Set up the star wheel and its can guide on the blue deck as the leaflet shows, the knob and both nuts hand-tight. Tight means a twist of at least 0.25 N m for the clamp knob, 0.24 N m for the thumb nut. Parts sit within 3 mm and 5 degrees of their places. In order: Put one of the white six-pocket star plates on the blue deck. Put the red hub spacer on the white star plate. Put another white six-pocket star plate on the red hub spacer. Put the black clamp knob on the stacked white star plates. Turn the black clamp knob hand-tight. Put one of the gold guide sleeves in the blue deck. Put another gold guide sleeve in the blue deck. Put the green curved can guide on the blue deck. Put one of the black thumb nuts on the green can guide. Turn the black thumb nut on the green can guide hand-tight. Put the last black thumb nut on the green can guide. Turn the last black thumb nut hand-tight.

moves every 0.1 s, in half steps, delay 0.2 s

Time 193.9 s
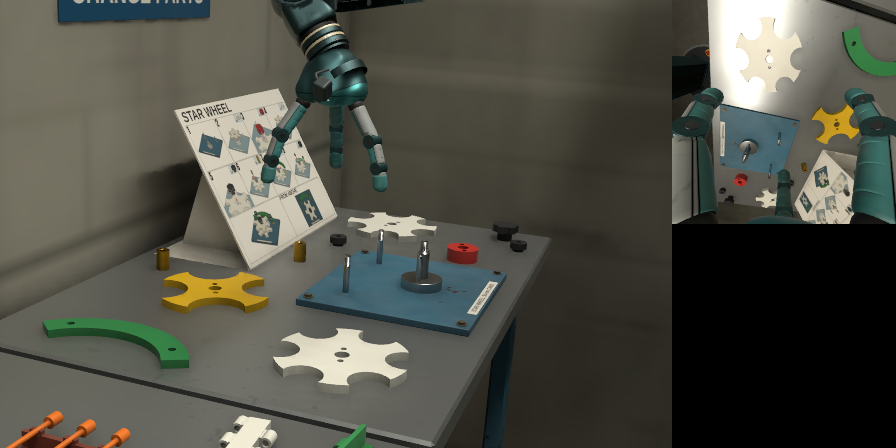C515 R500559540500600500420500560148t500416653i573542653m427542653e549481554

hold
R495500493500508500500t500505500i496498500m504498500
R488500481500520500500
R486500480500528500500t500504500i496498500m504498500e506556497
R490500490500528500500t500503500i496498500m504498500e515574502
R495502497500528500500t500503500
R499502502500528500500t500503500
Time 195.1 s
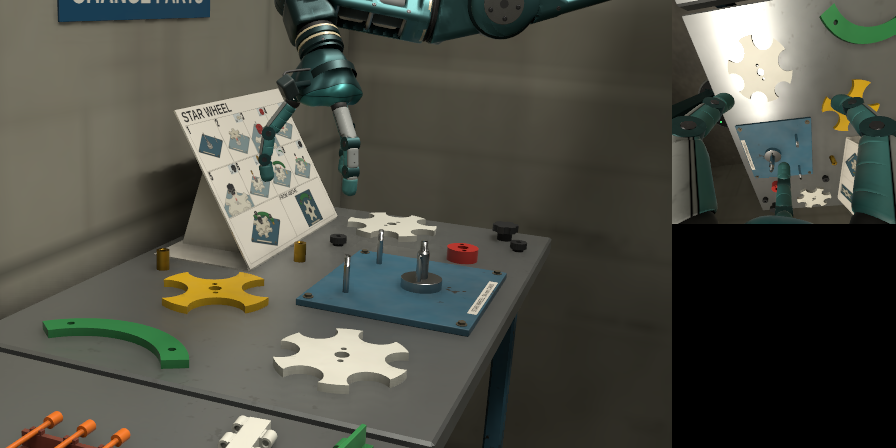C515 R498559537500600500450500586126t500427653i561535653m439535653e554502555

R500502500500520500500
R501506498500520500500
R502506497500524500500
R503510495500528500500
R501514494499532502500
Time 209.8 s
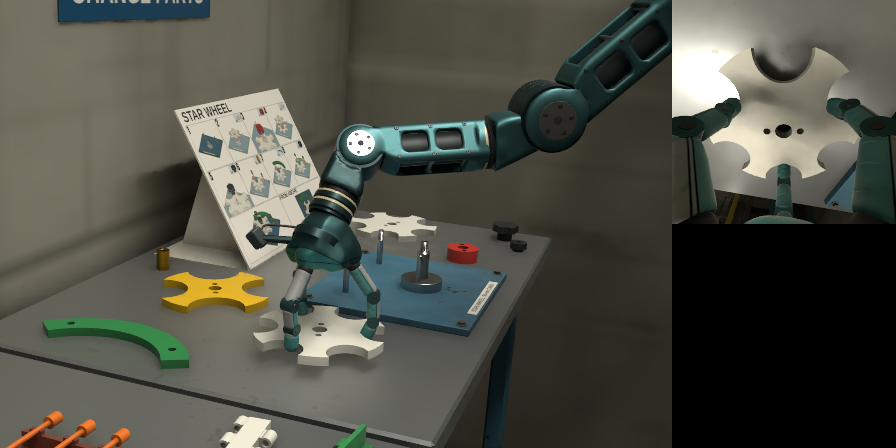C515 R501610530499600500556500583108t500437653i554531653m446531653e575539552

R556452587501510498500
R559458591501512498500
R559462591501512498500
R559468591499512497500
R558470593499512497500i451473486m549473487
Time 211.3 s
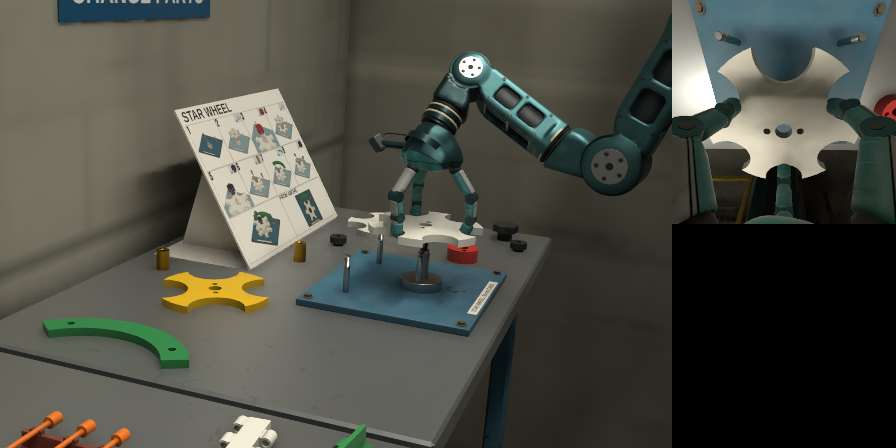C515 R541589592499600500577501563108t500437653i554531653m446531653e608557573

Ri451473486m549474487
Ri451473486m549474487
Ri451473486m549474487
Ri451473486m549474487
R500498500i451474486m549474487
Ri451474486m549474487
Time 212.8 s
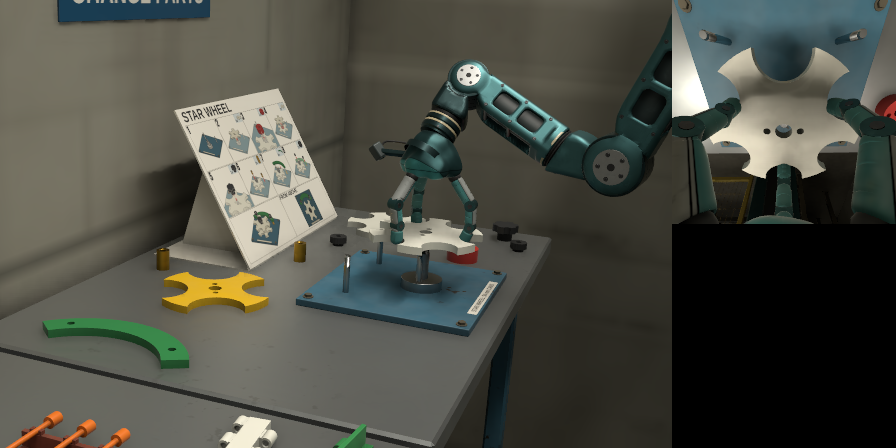C515 R541593593500600500578500563108t500437653i554531653m446531653e608557573

R500508500i450474486m550475487
R500510500i450474486m550475487
R500510500i450474486m550475487
R501510498i450474486m550475487
R503508499i450474486m550475487
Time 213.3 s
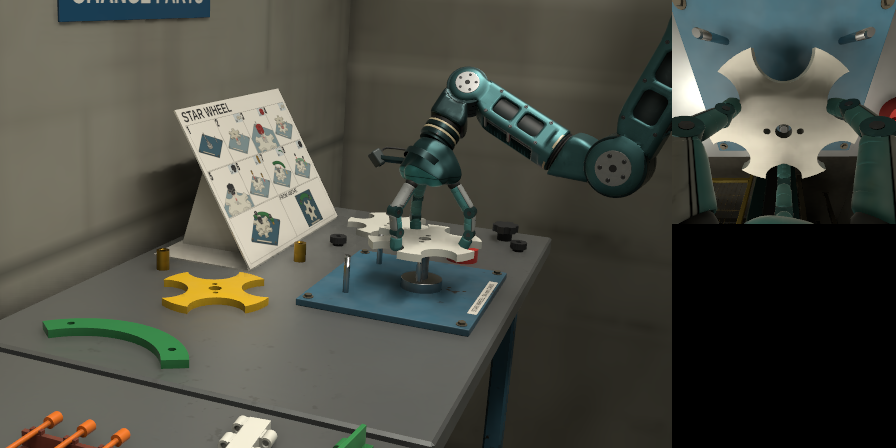C515 R541595593500600500578500563108t500437653i554531653m446531653e609557573

R502510501i450474486m550475487
R499508502i450474486m550475487
R500510500i450474486m550475487
R500510500i450474486m550476487
R501510498i450474486m550476487
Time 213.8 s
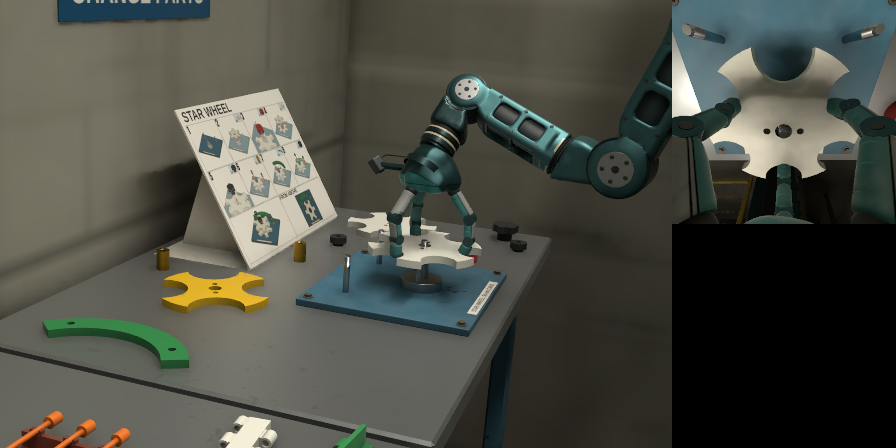C515 R541598594500600500578500563108t500437653i554531653m446531653e610558573

Rt500537495i450474486m550476487
Ri450474486m550476487
Ri450475486m550476487
Ri450475486m550476487
R502500501i450475486m550476487
R502508501i450475486m550476487
R501516498i450475486m550476487
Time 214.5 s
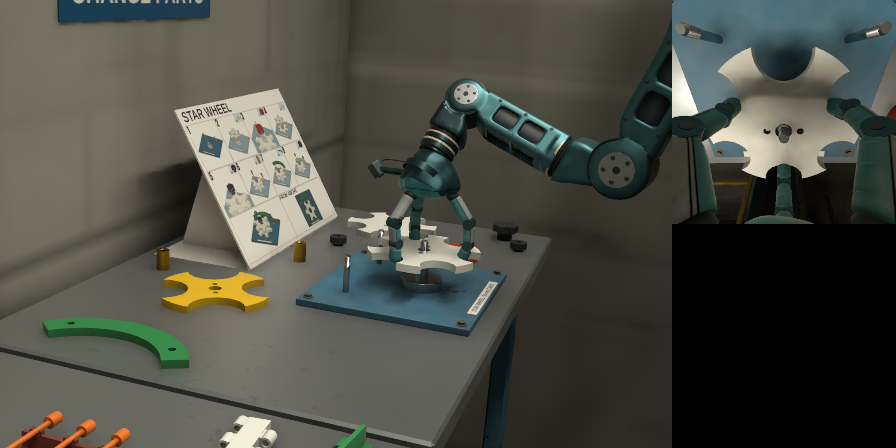C515 R541600593500600500578500563108t500437653i554531653m446531653e610558572

R501524498i450475486m550476487
R500530500i450475486m550476487
R502530501i450475486m550476487
R502524501i450475486m550476487
R501516498i450475486m550476487
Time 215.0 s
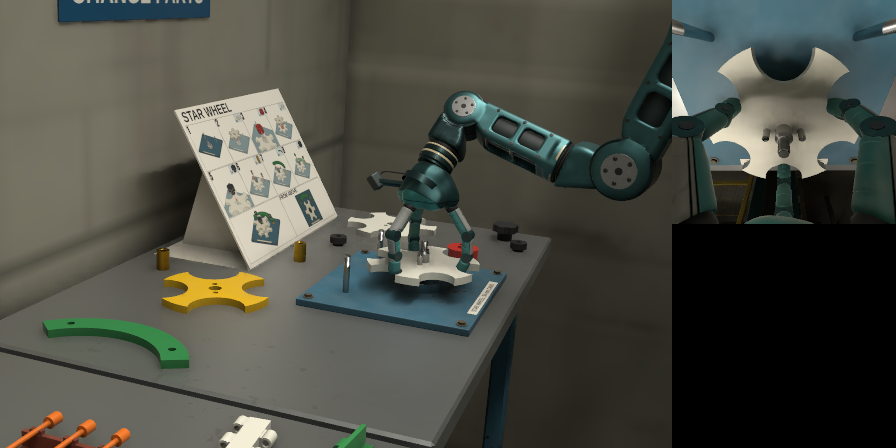C515 R541606594500600500578500563108t500437653i554531653m446531653e611558572

R501510498i450475486m550476487
Ri450475486m550477487
Ri450475486m550477487
Ri450475486m550477487
Ri450475486m550477487
R500502500t500527498i461480492m539481493
Rt500510500i486493500m514494500
Rt500499500i501500500m499500500
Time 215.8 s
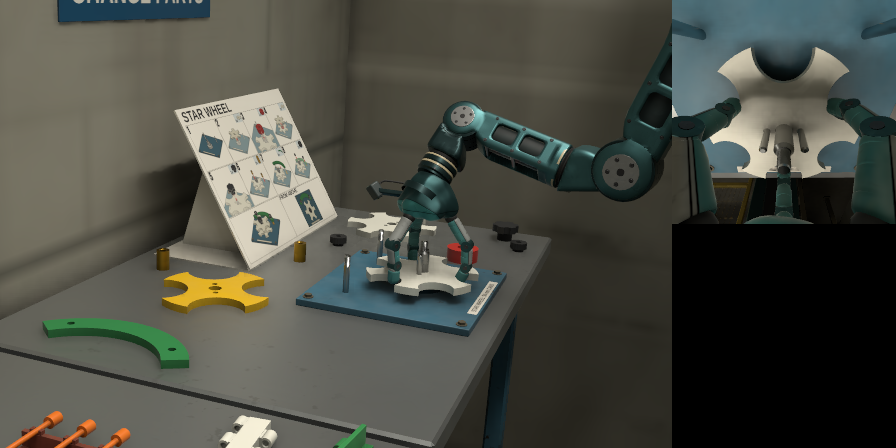C515 R541609593500600500578500563108t500437653i554531653m446531653e611558571

Rt500499500
Rt500499500i501501500m499501500
Rt500498500i501501500m499501500
Rt500494500i504502501m496503501
Rt500493500i507504500m493504500
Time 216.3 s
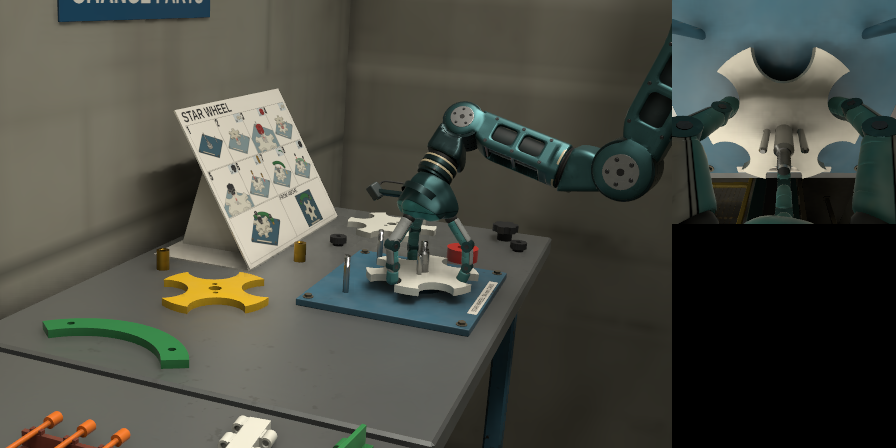C515 R541609593500600500578500563114t500435652i556532652m443533652e611558572

Rt500496500i505503500m496503500
Ri501501500m499500500
Rt500501500
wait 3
R500482500
R502464501t500502500i498499500m501499500
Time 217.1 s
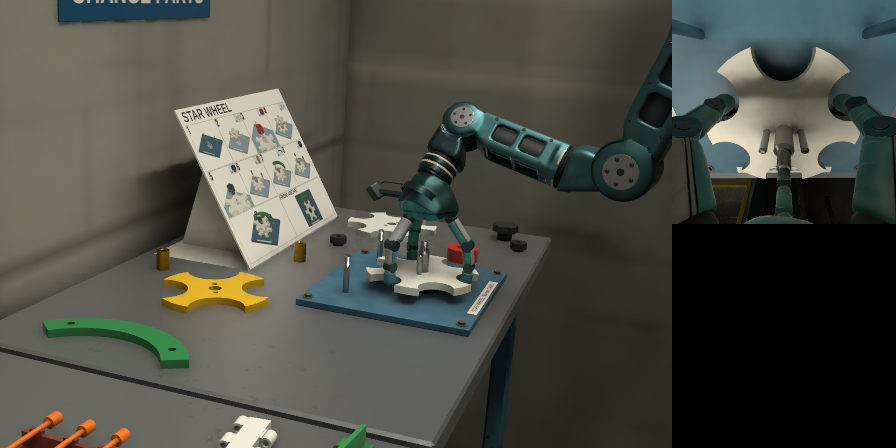C515 R541609593500600500578500563126t500429652i562536653m438536653e611558572

R501454503t500508500i494496500m506496500
R502454508t500511500i490494500m509495500
R504458518t500509500i490494500m509495500
R506464531t500506500i490494500m509495500
R511472554t500504500i490494500m509495500
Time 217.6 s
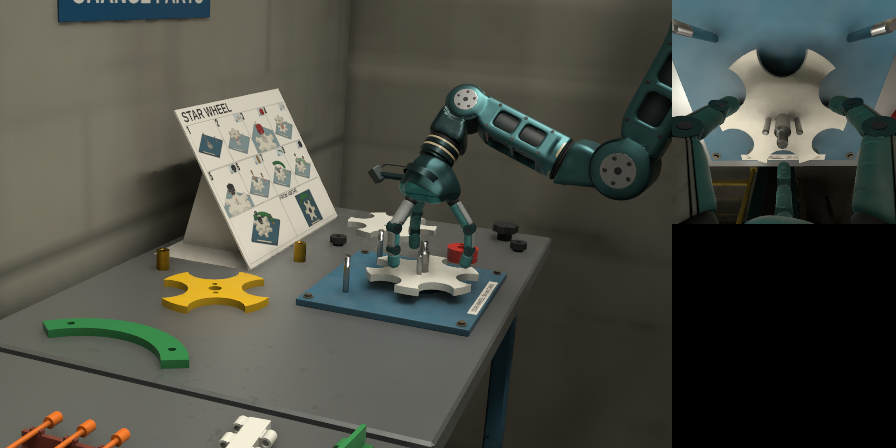C515 R541601594500600500578500563112t500436652i556532653m444533653e610558572

R518480577t500505500i491495500m510494500
R528490592t500507500i496498500m504498500
R535502596t500508500i497499500m504498500
R538510595t500501500i495497499m506497499
R544516594t500511498i481489495m521488495
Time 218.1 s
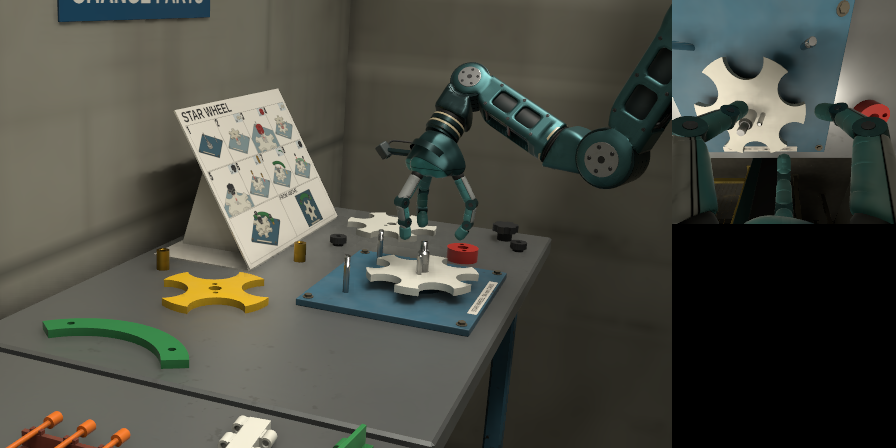C515 R545594609500600500578500563086t500446652i542524653m456525653e608555580

R548520589t500501500i499499500m502499500
R551524584t500502500i506503501m495503501
R551528577t500498501
R548528566
R535522547m498501500
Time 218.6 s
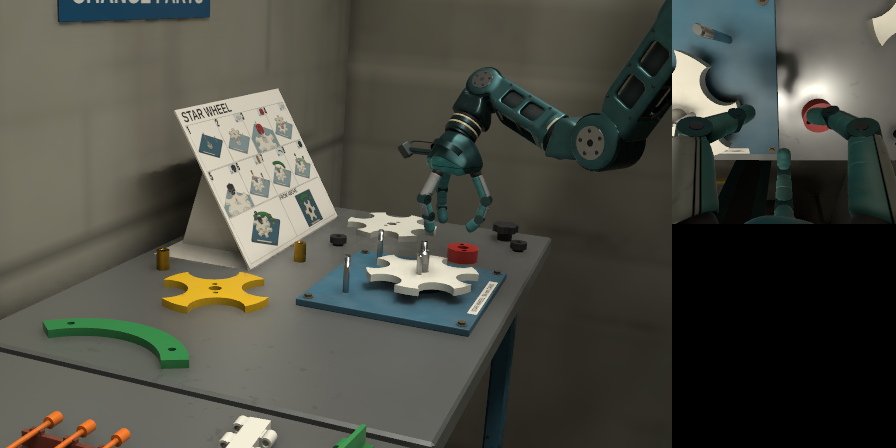C515 R557599633500600500578500563071t500453652i536521652m464521652e609552592

R522518526
R511510513
R504506505
hold
hold
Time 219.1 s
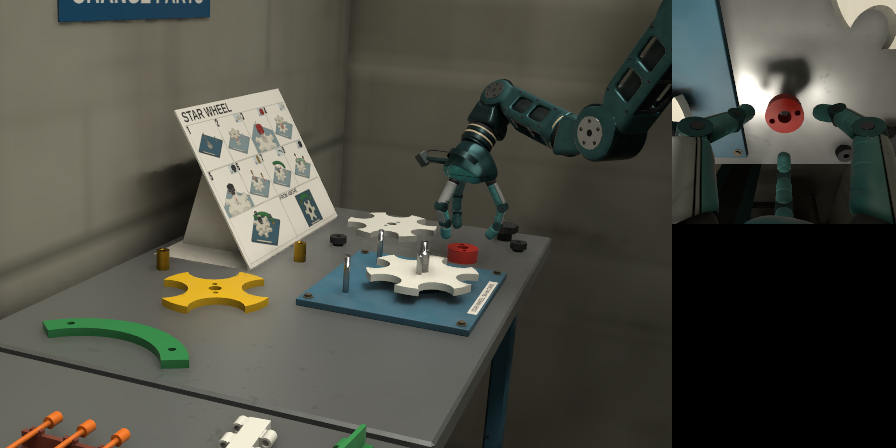C515 R565604644500600500578500563078t500453653i541523652m459523652e611549598

hold
hold
hold
R498514499
R498528499
R498538499
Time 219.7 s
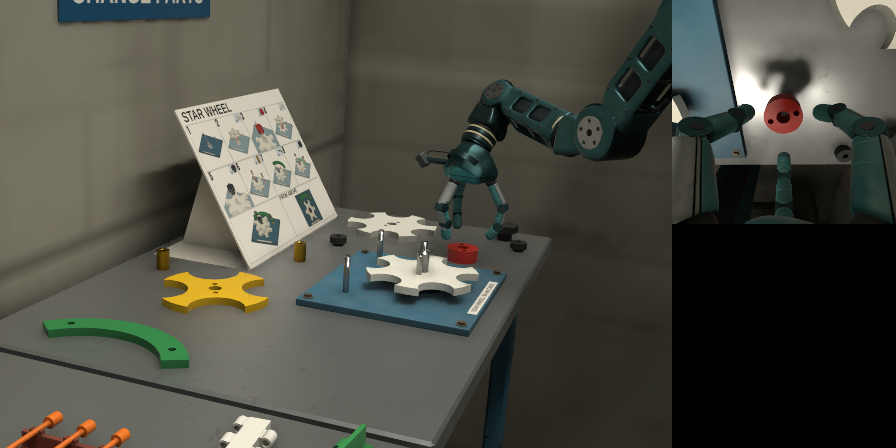C515 R565605644500600500578500563078t500453653i541523652m459523652e611549598

R500538500
R500532500
R500524500
R500516500
R500508500
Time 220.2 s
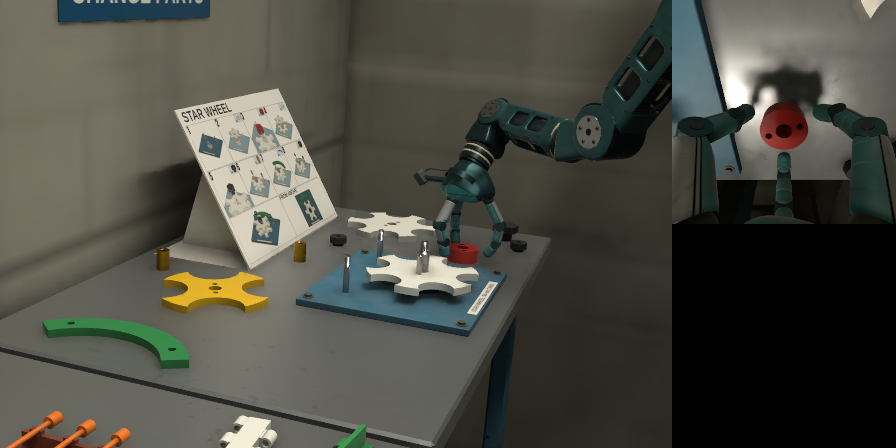C515 R565613644500600500578500563078t500453653i541523652m459523652e611549598

R500504500
hold
R500500500
Rt500503500i498499500m502499500
Rt500505500i496498500m504498500
Rt500505500m504498500
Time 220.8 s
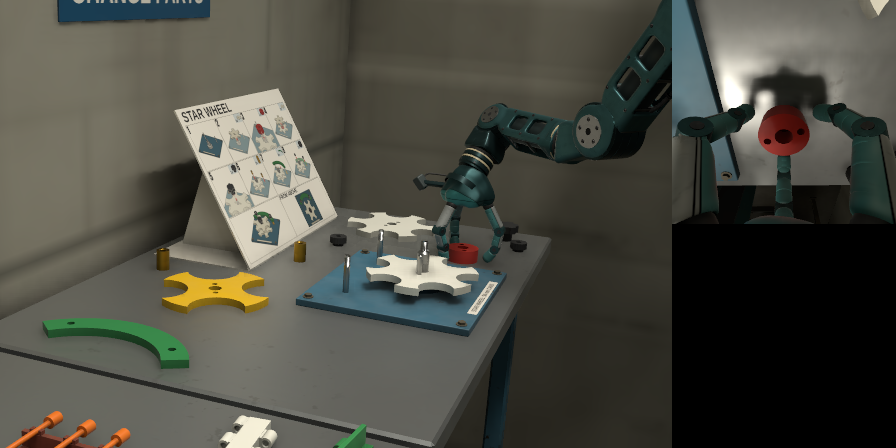C515 R565615644500600500578500563078t500453653i541523652m459523652e611549599

Rt500505500i496498500m504498500
Rt500505500i496498500m504498500
Rt500505500i496498500m504497500
Rt500505500i496498500m504497500
Rt500506500i496498500m504497500
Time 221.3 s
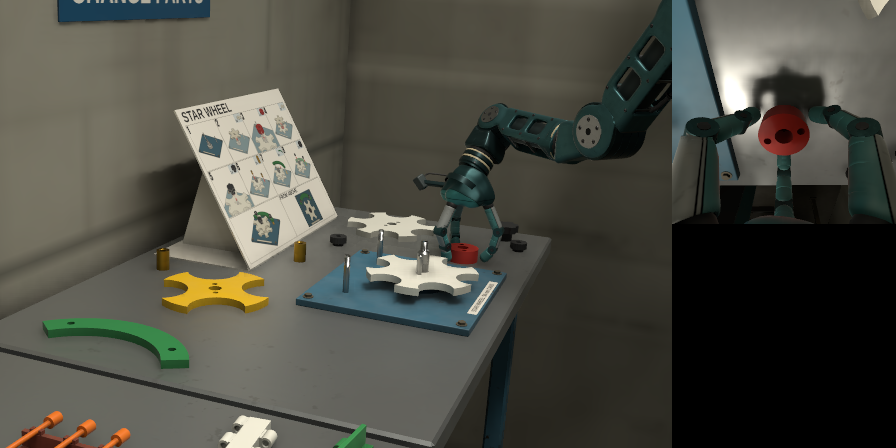C515 R565615644500600500578500563064t500461653i535520652m465520653e611549598

Rt500505500i496498500m504497500
Rt500501500i496498500m501499500
Rt500502500i499500500
Rt500515495i484491494m517490494
Rt500527489i469482485m532481484
Rt500535482i460477474m542476473
hold
Ri461478475
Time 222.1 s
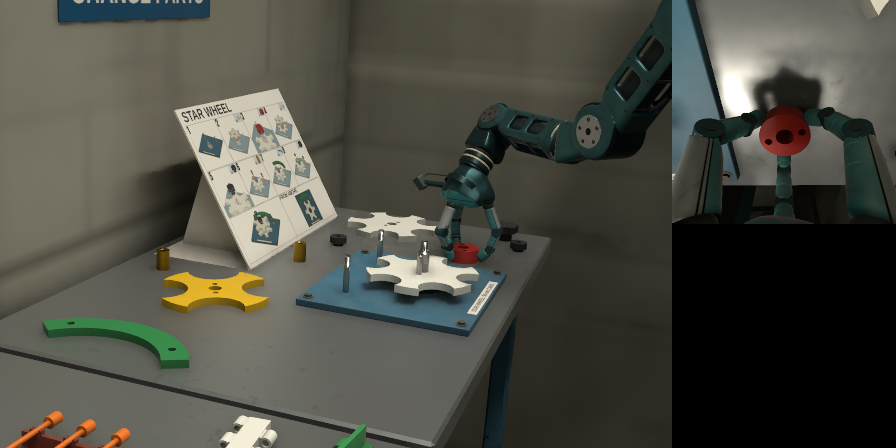C515 R565615644500600500578500563050t500468652i529517652m470517652e611549598

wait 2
R500486500
R498474495
R491466479500502500500
R482462462500508500500
R470454439500512500500
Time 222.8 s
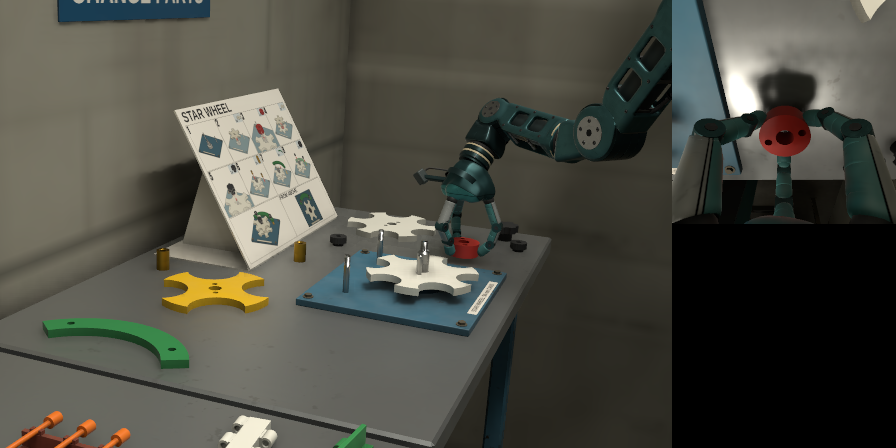C515 R565613644500600500578500563050t500468652i529517651m470517652e611549598

R461448418500516500500
R458448407498518499500
R456450406498518499500
R455454408500518500500
R455456405500520500500
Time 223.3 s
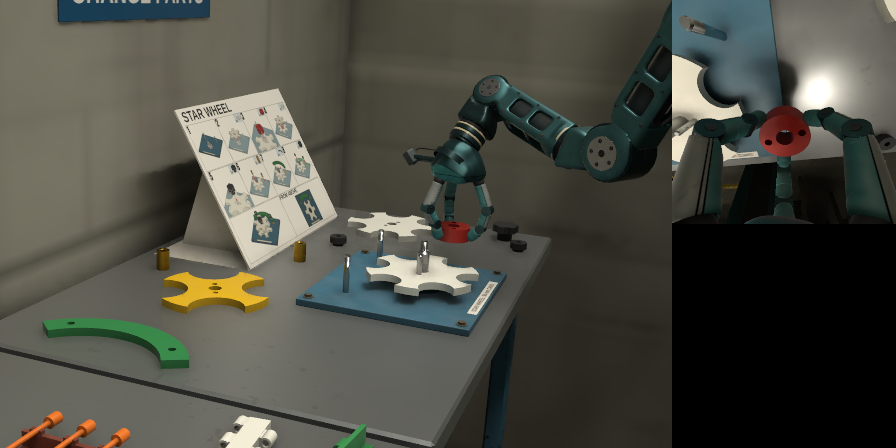C515 R556600625500600500585500552050t500468652i529517651m470517652e612555586

R453460404500520500500
R455464405499518502500
R461476418497516501500
R470488435497514501500
R481500460500508500500
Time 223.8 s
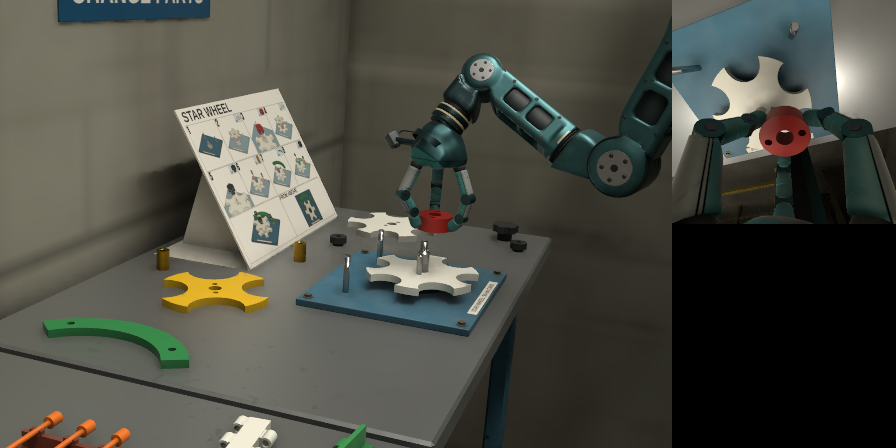C515 R544589601500600501593500538050t500468652i529517651m470517652e611558575

R490508481500504500500
R497510494
R500508500
hold
hold
